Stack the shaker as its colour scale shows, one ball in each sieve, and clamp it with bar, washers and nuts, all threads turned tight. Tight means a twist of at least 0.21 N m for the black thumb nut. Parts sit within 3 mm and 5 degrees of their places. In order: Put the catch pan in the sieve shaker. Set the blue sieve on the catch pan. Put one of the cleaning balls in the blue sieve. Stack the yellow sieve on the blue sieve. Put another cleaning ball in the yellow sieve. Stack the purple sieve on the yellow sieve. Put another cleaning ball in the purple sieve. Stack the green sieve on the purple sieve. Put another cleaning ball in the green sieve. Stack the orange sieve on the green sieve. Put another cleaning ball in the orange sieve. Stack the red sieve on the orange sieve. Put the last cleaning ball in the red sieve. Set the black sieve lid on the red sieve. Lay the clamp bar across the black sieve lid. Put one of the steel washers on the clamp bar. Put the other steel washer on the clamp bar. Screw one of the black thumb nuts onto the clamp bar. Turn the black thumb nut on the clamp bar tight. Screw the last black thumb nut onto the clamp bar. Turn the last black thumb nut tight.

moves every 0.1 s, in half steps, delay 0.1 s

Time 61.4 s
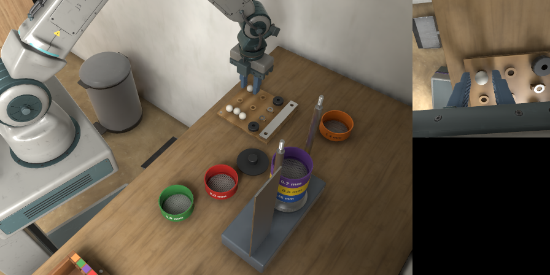C553 R517703448500600500577500436032e456583431

R500498500500500500483
hold
hold
hold
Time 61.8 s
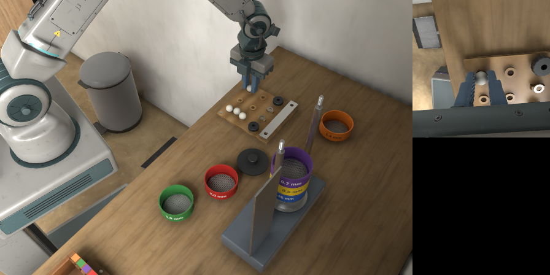C553 R517703448500600500577500436018e456583431

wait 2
R500480500
R499458496
R499434478499500498500
R497422457498500497500
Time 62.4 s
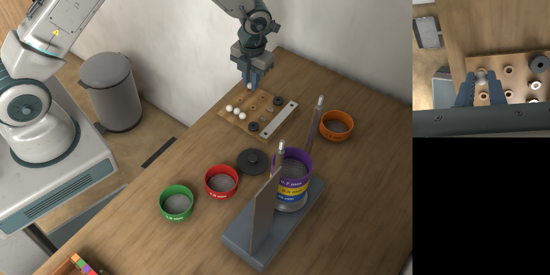C553 R517698447500600500577500436018e453578429

R496428430496500495500
R495442408495500496500
R495452398495500496500
R493452396496500495500
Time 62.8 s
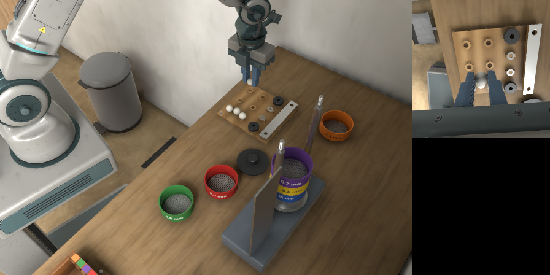C553 R516684432504600497577496436018e447567420

R492452398495500494500
R495452398494500495500
R495454398494500495500
R495454398495500496500
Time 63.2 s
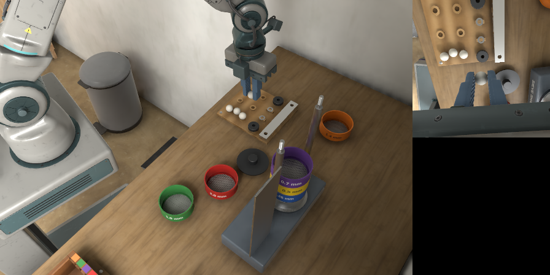C553 R515673410508600494576490436018e440560410

R493452396496500495500
R495454398495500494500
R496454397494502495500e474482470
R500456399495502496500e482486473
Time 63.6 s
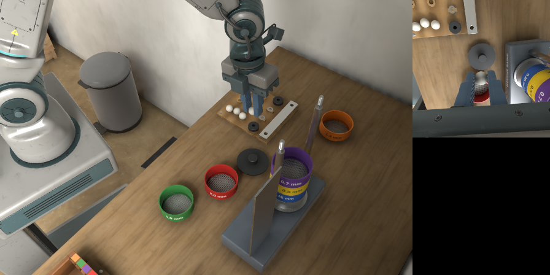C553 R514664389512599491576485437018e435555401

R519466400496500495500
R538478402496500495500
R555494417
R560504436
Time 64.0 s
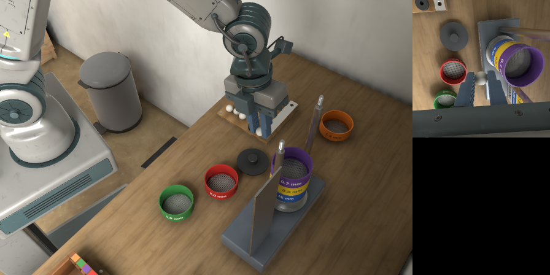C553 R519657368514598488575481437018e439556395

R548506458
R534504472499500498500
R519502485
R510500493
